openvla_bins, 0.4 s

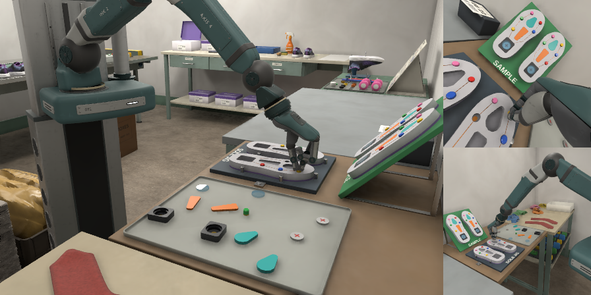R 189 44 886, -2 94 35, 90 17 -41, 0, tips 15 39 125, 17 50 125, 6 44 74. Camera 388, 0 -94 -34

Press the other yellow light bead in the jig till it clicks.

128 133 129 128 128 128 0 128 129 128 128 128 128 128 128 125
